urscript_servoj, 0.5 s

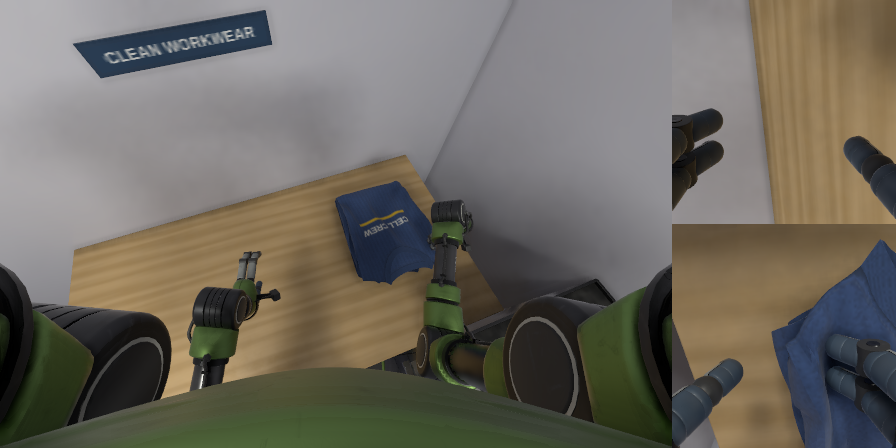R joints 12 -1 99 -35 -78 -118, 468 -369 86, 0 -1 -100, -29 96 -1, 54, tips 0 -36 146, 12 35 146, -12 35 146. L joints -5 -44 146 -2 -90 7, 320 217 222, 79 3 -61, -61 -2 -79, 79, tips 0 49 146, 12 -47 146, -12 -47 147. Torso joints 733. Base. Head 0 62. Camera 95 0 920, 47 0 -88, 0 -100 0
servoj([0.2102, -0.0160, 1.7262, -0.6182, -1.3672, -2.0594]) # right
rq_move(147) # right
set_thumb([0.000, -0.036, 0.146]) # right
set_index([0.012, 0.035, 0.146]) # right
set_middle([-0.012, 0.035, 0.146]) # right
servoj([-0.0834, -0.7759, 2.5540, -0.0287, -1.5669, 0.1180]) # left
rq_move(96) # left
set_thumb([0.000, 0.049, 0.146]) # left
set_index([0.012, -0.047, 0.146]) # left
set_middle([-0.012, -0.047, 0.147]) # left
set_torso([0.733])
set_base([0.000, 0.000, 0.0000])
set_head([0.0002, 1.0833])

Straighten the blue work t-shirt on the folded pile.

servoj([0.1783, 0.0237, 1.7830, -0.6198, -1.4635, -2.0896]) # right
rq_move(146) # right
set_index([0.012, 0.035, 0.147]) # right
rq_move(95) # left
set_thumb([0.000, 0.048, 0.146]) # left
set_head([-0.0012, 1.0827])
